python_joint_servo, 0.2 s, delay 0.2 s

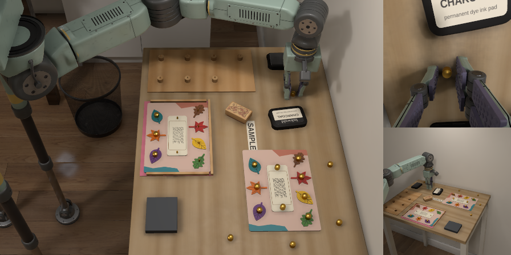R joints -36 97 89 57 85 95 72, 882 85 17, 0 0 -100, -100 5 0, 23. Torso joints 568. Base. Camera 602 -820 1016, 0 61 -79, 100 0 0
arm.servo_j([-0.631, 1.696, 1.546, 0.994, 1.476, 1.657, 1.252])
arm.gripper.move(0.023)
torso.move(0.568)
base.move(0.000, 0.000, 0.000)

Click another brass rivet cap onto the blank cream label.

arm.gripper.move(0.000)
